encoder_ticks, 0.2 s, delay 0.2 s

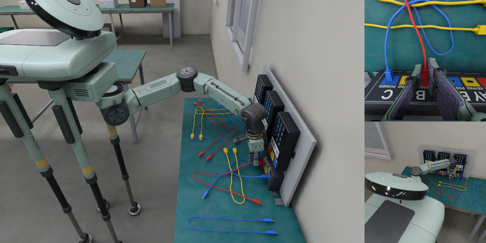R joints -37 102 95 83 -94 -80 -55, 853 -37 55, 19 3 -98, -16 99 0, 11. Torso joints 618. Base. Camera 673 -767 777, -15 79 -59, 99 17 -2
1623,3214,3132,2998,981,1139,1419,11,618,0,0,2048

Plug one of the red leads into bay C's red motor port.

1638,3204,3135,2963,999,1149,1435,0,618,-1,0,2048
